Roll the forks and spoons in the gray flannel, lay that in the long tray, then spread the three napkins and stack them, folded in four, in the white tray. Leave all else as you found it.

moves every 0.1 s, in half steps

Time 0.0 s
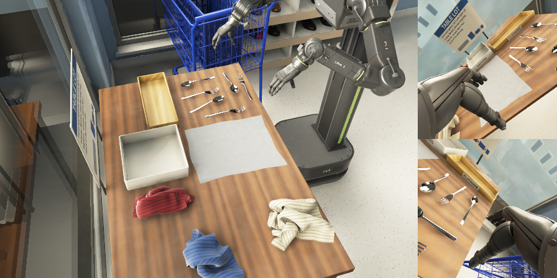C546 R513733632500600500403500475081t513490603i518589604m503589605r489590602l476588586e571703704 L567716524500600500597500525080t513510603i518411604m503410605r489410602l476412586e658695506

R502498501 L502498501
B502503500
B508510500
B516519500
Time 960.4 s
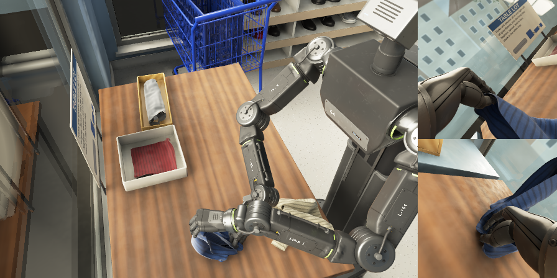C546 R519768386498600499418497443003t512534605i517557605m503543606r489538602l477540592e534706474 L485719374450587506586550489000t514470605i519460605m504460606r489461602l477460592e598706351

Rt500507500
Rt501510496i500497499m501496498r500506500l500505500
Rt502522491i500490498m501491497r500505500
Rt504531484i500485496m501489495l500504500
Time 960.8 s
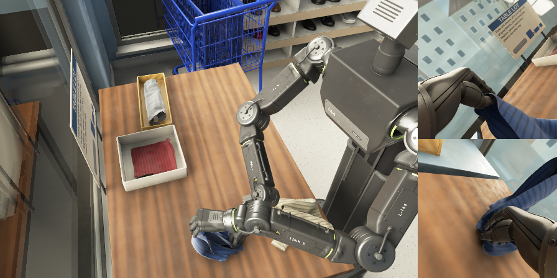C546 R519768386498600499418497443000t514539605i517555604m503544606r489542602l477543592e534706474 L485719374450587506586550489000t514470605i519460605m504461606r489461602l477460592e598706351

Rt503529484i500487496m501489495
hold
Rt502524486
R503506504
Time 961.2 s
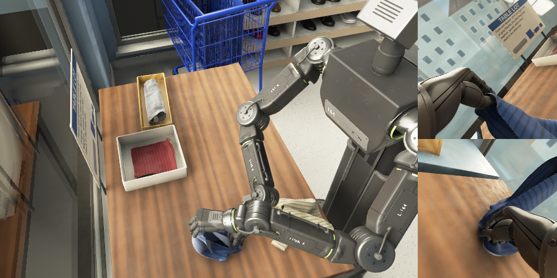C546 R519768386498600499418497443000t515544603i517554604m502539604r489543602l477545592e534706474 L485719374450587506586550489000t514470605i519460605m504461606r489461602l477460592e598706351

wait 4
R503504504
hold
R503502504
hold
R501500503
hold
hold
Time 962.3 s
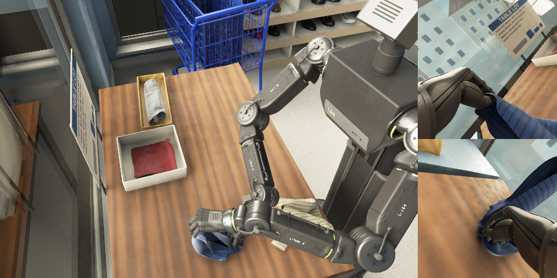C546 R519768386498600499418498443000t515545603i517554604m502539604r489543602l477545592e534706474 L485719374450587506586550489000t514470605i519460605m504461606r489461602l477460592e598706351

hold
hold
hold
R501500503
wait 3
R502500501
hold
hold
R501496503
R501494503t501520488i500488496m502495497
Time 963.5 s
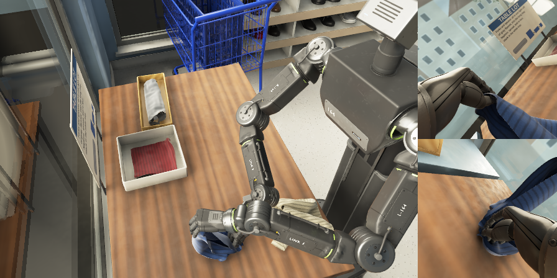C546 R519768386498600499418498443000t515545603i517554604m502539604r489543602l477545592e534706474 L485719374450587506586550489000t514470605i519460605m504461606r489461602l477460592e598706351

R501490503t501519489i500489497
R503486504t501517491i500490498m501495498
R503484504e490490501
R502482505t500516492m500496498
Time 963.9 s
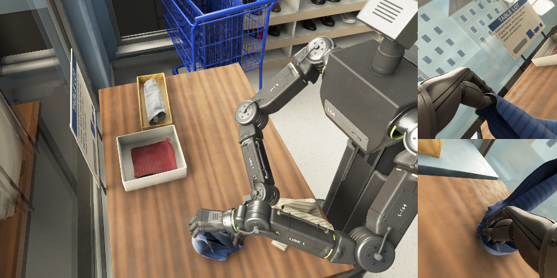C546 R519766386498600499418498443000t515546602i518556605m503538604r489543602l477545592e533706474 L485719374450587506586550489000t514470605i519460605m504461606r489461602l477460592e598706351

R500482504t500515492m501496498
R502482505r500499500l500499500
R503476506498500504500
R503472511497498505500
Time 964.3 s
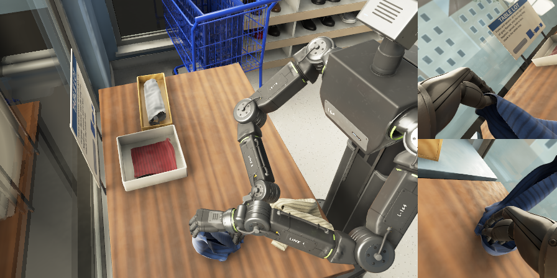C546 R520762387497600498418497443000t516546602i518556605m503537604r489542602l477544592e532704475 L485719374450587506586550489000t514470605i519460605m504461606r489461602l477460592e598706351

R504468514494498506500
R503468515494498506500t500514493i499489497
R505466516494498506500
R504466518496498507500
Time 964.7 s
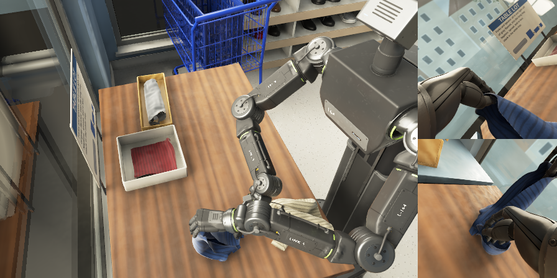C546 R520757389494600495419492442000t515546603i518556605m503537604r489542602l477544592e530704479 L485719374450587506586550489000t514470605i519460605m504461606r489461602l477460592e598706351

R505464516496498507500t500515492
R502466517496498507500l500499500
R504470514494498506500
R502478513495498504500e491488513
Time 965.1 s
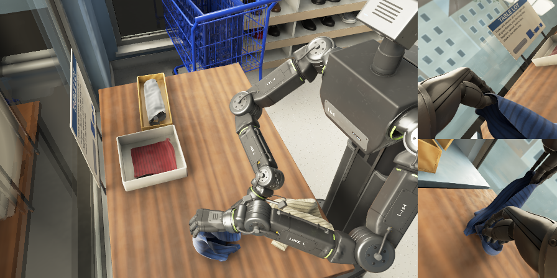C546 R520752391490599492420487441000t515546602i518556605m503537604r489542602l477543592e529703483 L485719374450587506586550489000t514470605i519460605m504461606r489461602l477460592e598706351

hold
hold
hold
R502498501
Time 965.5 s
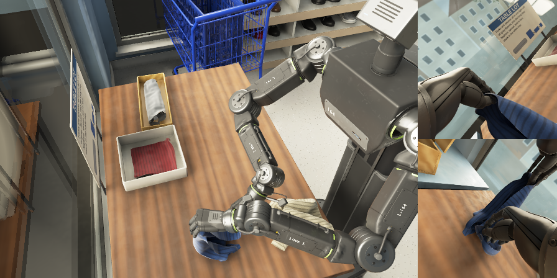C546 R520751392489599492420486441000t515546602i518556605m503537604r489542602l477543592e528701484 L485719374450587506586550489000t514470605i519460605m504461606r489461602l477460592e598706351

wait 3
R500494504499498502500 L502496501t501476490i497511495
R501488507 L502496501500498500500t501475490
R498478512498496504500 L503492499
R497470519495494504500 L503490499500496500500t502475489m500507496
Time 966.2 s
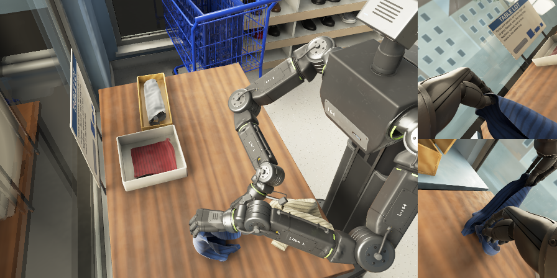C546 R520750392489599491421486441000t515546602i518556605m503537604r489542602l477543592e527701485 L485718374450587506586550489000t513469605i517459605m504461606r489461602l477460592e598706351

R495464522494492506500 L503488499499496502500i499512494
R494462524494490506500 L502486501501494503500
R494460524494490506500 L502486501
R494460524494490506500 L503488499501494503500
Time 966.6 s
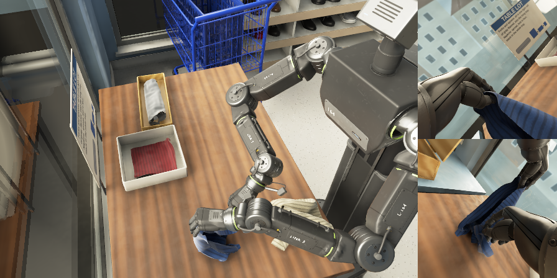C546 R519743396486598487425481437000t515546602i518556605m503537604r489542602l477543592e525698491 L485716374449586505586551492000t515469605i521459605m503460606r489461602l477460592e598707352

R495460525493490508500 L503488499i495512495
R495460525493490508500 L503488499499494502500
R495460525494490506500 L503486499
R494460524494492506500e487474536 L504486500499494502500
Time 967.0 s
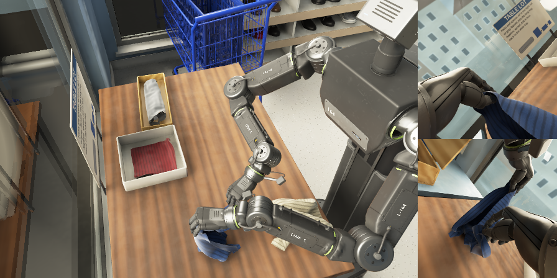C546 R517737400482597483429475434000t515546602i518556605m503537604r489542602l477543592e524696497 L485714373449586503585552494000t515469605i522460605m503460607r489461602l477460592e598707352

R494460524494490506500 L503486499
R494460524494490506500 L503488499501494503500
R494460527494490506500 L503488499
R495460525494492506500 L503488499502494501500
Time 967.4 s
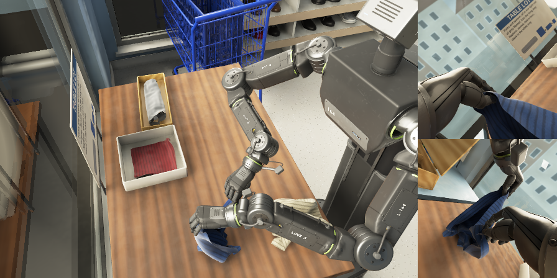C546 R516730404480596479434471431000t515546602i518556605m503537604r489542602l477543592e522691503 L486713373448585502585552497000t515469605i522460605m503460607r489461602l477460592e598708353

R494458524494492506500 L504484497499494502500
R495458522493490505500 L504482497499494502500
R494456524493490505500 L505480496499494502500
R495454525493490505500t500515493 L504476493499494502500
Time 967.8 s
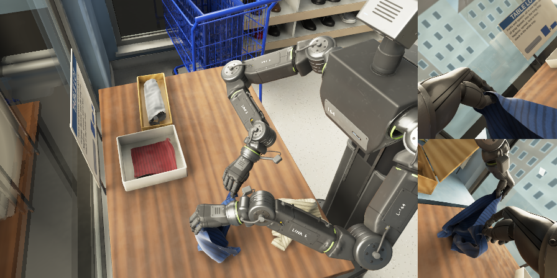C546 R515723407478594474439466428000t515546602i518556605m503537604r489542602l477543592e521688510 L486710372447585500585553499000t515469605i522460605m503460607r489461602l477460592e598708353

R495452522493490505500 L505472491499492502500
R495450522493488505500e498466538 L505468491501492503500
R495450522493488505500i499488496m501496498r500499500e498464538 L505468491501492503500
R495452522493488505500t500515492e499464538 L503468490501494503500
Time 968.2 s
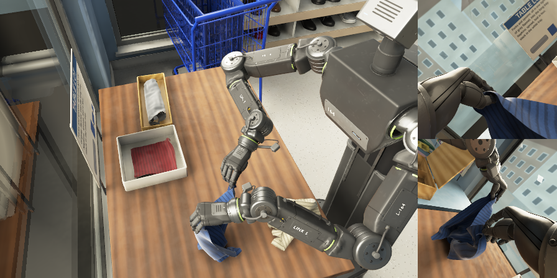C546 R514715411477592469445461426000t515547603i518556606m504537604r489542602l477543592e521683516 L486705371446584498584554503000t515469605i522460605m503460607r489461602l477460592e597707353

R495450522493490505500 L503468490499494502500
R495450522493490505500 L505468491499492502500
R495450522493490505500 L505468491499492502500
R495452522493488505500 L505468491501492503500
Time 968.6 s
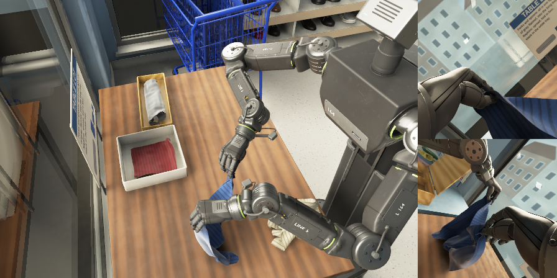C546 R512707414477590464450457425000t516547602i518556605m505536604r489541602l477543592e522677523 L486700369445584496583555506000t515469605i522460605m503460607r489461602l477460592e596706353

R495450522493488505500 L503468490500492504500
R495452522493488505500 L503468490
R495450522491490504500 L505468491499492502500
R496450520491490504500 L506468489499492502500
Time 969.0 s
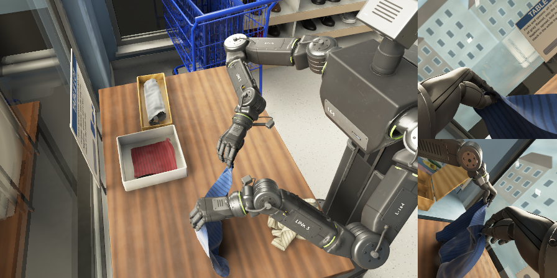C546 R511699418477588458457452424000t516547602i518556605m505536604r489541602l477543592e524673529 L487695367444583493582556510000t515469605i522460605m503460607r489461602l477460592e595705353

R496452520493490505500 L506468489499492502500
R496454520493490505500 L505470491499494502500
R498464517495492504500 L504476493499496502500
R498472512496494503500 L503482495499496502500
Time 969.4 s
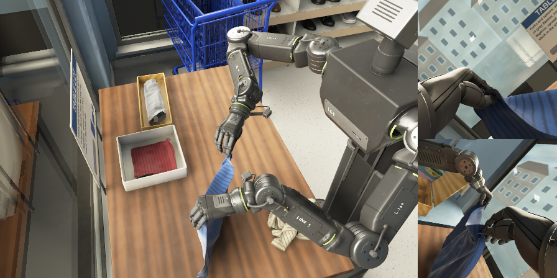C546 R510691421477585453462448424000t516547602i518556605m505536604r489541602l477543592e526668535 L487690366444582491581557512000t515469605i522460605m503460607r489461602l477460592e594704353

hold
hold
hold
hold
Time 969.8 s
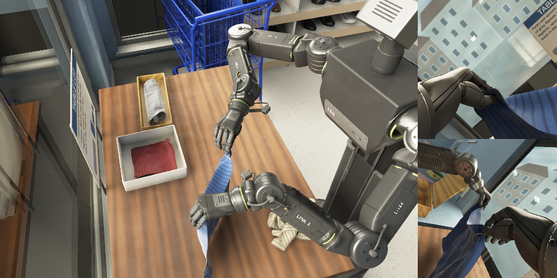C546 R510690422477585452463447423000t516547602i518556605m505536603r489541602l477543592e527667536 L487689365444582490581557513000t515469605i522460605m503460607r489461602l477460592e593704353

hold
hold
R504498497 L505498498
hold
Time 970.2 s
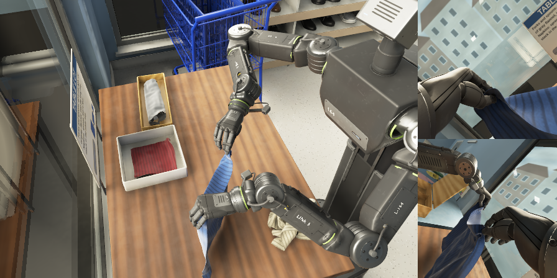C546 R510690422477585452463447423000t516547602i518556605m505536603r489541602l477543592e527667536 L487689365444582490581557513000t515469605i522460605m503460607r489461602l477460592e593704353

hold
hold
hold
hold
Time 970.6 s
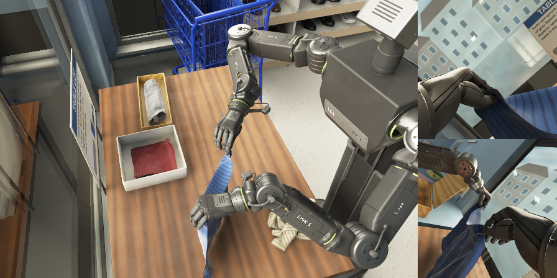C546 R510689421477585452463447423000t516547602i518556605m505536603r489541602l477543592e527667536 L487689365444582490581557513000t515469605i522460605m503460607r489461602l477460592e593704353

hold
hold
hold
hold
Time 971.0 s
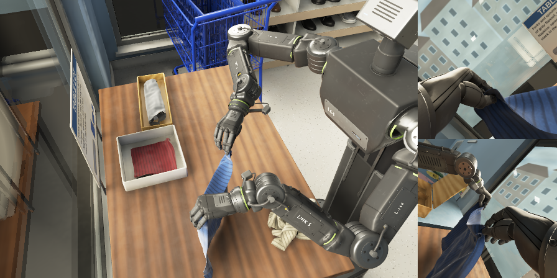C546 R510689422477585452463447423000t516547602i518556605m505536603r489541602l477543592e527667536 L487689365444582490581557513000t515469605i522460605m503460607r489461602l477460592e593704353

hold
hold
R504496500 L504496502
R504484500e498480499 L504484502e500482496
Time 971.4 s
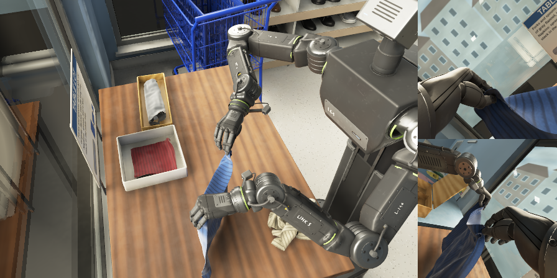C546 R510689422477585452463447423000t516547602i518556605m505536603r489541602l477543592e527667536 L487689365444582490581557513000t515469605i522460605m503460607r489461602l477460592e593704353

R503466499e498462499 L502466501e500464496
R502450501e500446500 L503450499e499448497
R504446502e500444500 L503444499e500444500
R504450502e500450500 L504450500e500450500
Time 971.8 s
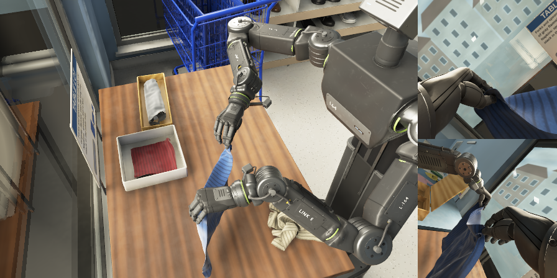C546 R510682422477585452463447423000t516547602i518556605m505536603r489541602l477543592e526660536 L487681365444582490581557513000t515469605i522460605m503460607r489461602l477460592e593697352

R503466499e498466499 L503466499e500466500
R503484499 L503484499
hold
hold
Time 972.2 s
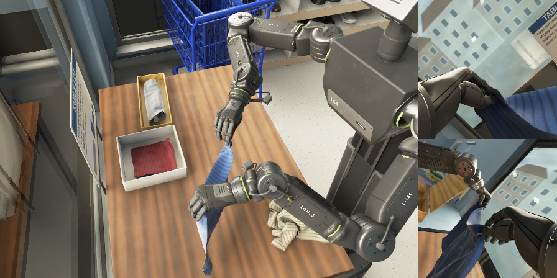C546 R510679422477585452463447423000t516547602i518556605m505536603r489541602l477543592e526656536 L487679365444582490581557513000t515469605i522460605m503460607r489461602l477460592e594693352

hold
hold
hold
B499499495
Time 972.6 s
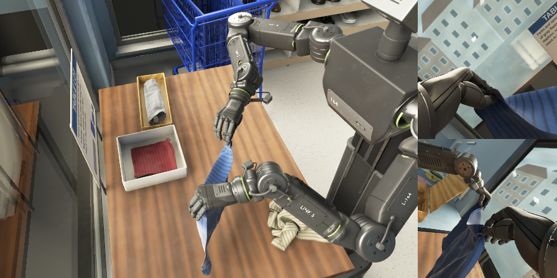C546 R510679422477585452463447423000t516547602i518556605m505536603r489541602l477543592e526656536 L487679365444582490581557513000t515469605i522460605m503460607r489461602l477460592e594693352

B498497485
B496494474
B495491463
L502498505500500500500 B493489453
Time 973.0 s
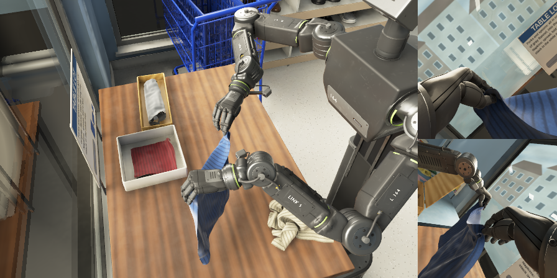C546 R508679431474585454458447426000t516547602i518556605m505536603r489541602l477543592e533656545 L482679377443582494582557508000t515469605i522460605m503460607r489461602l477460592e587693357

L502498505 B492487443
B490485436
B489484429
B488483424
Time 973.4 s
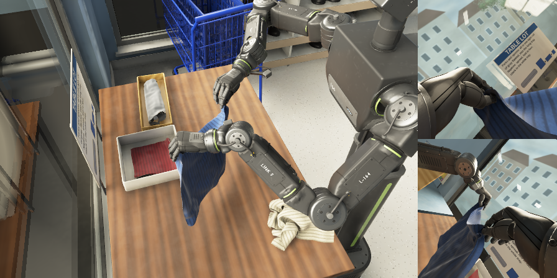C546 R508679465465585460444447436000t516547602i517556605m505535603r489541602l477543592e552656567 L471679417443582506582557491000t515469605i522460605m503460607r489461602l477460592e572693373

B487482419
B487482417
B487482416
B487481416
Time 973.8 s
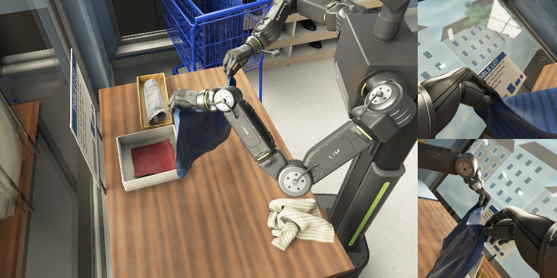C546 R516679502457585470431447451000t516547602i517556605m505535603r489541602l477543592e583656591 L469679464446582519577557472000t515469605i522460605m503460607r489461602l477460592e557693397

B487481418
B488483423
B489484428
B490486435
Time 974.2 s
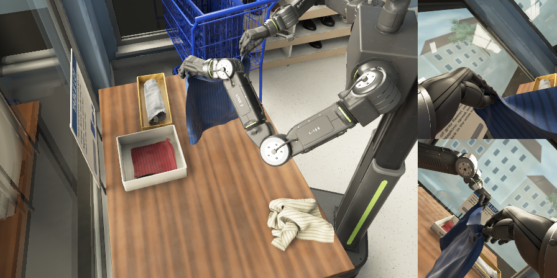C546 R532679534451585480422447467000t516547602i517557605m505535603r489541602l477543592e616656606 L477679507451582530569557456000t514469605i522460605m503460607r489461602l477460592e548693423

B491487442
L501498496 B493489451
B495491461
B496494472
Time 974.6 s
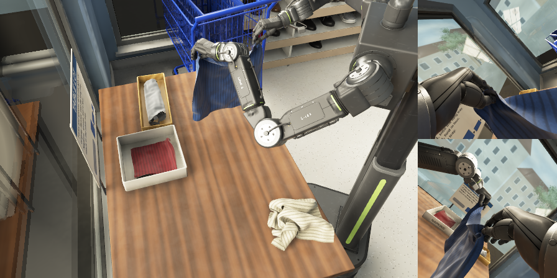C546 R544679551449585486418447478000t516547602i517557605m505535603r489541602l477543592e639656612 L486679531456582536563557447000t514469605i522460605m503460607r489461602l477460592e545693440

B497496483
hold
hold
hold
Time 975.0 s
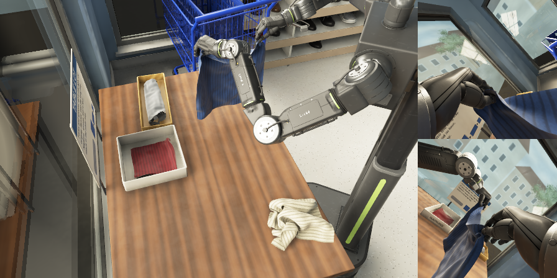C546 R546679552449585487418447479000t516547602i517557605m505535603r489541602l477543592e644656612 L488679534457582537562557446000t514469605i522460605m503459607r489461602l477460592e545693444

hold
hold
hold
hold
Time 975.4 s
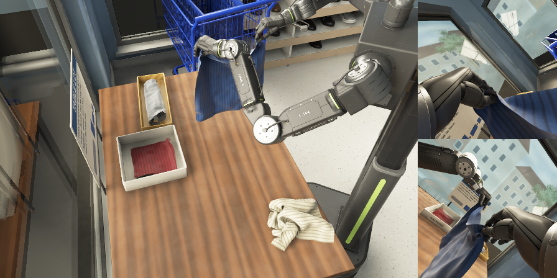C546 R546679553449585487418447479000t516547602i517557605m505535603r489541602l477543592e644656612 L488679534457582537562557446000t514469605i522460605m503459607r489461602l477460592e545693444

hold
hold
hold
hold
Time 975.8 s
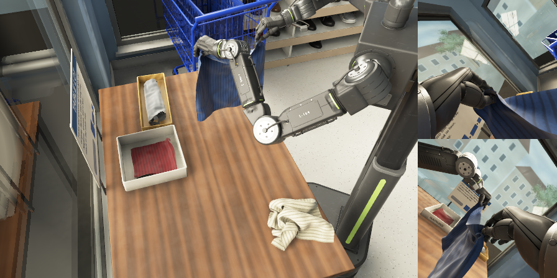C546 R546679553449585487418447479000t516547602i517557605m505535603r489541602l477543592e644656612 L488679534457582537562557446000t514469605i522460605m503459607r489461602l477460592e545693444

hold
R500500496 L500498496
R499500492500498500500 L497500493
R497502488500496500500 L490502487
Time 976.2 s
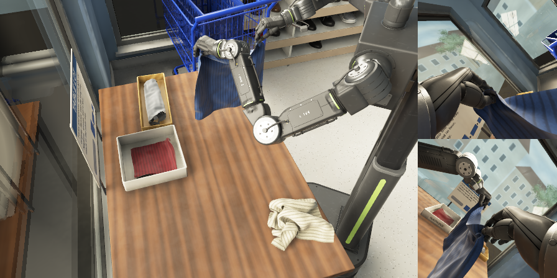C546 R546679552449585487418447479000t516547602i517557605m505535603r489541602l477543592e644656612 L487679534457582537562557446000t514469605i522460605m503459607r489461602l477460592e545693443

R495502483500494500500 L484504483
R494504481502494499500 L481504480
R494504479501494497500 L480504478
R494504479501492497500 L480504478
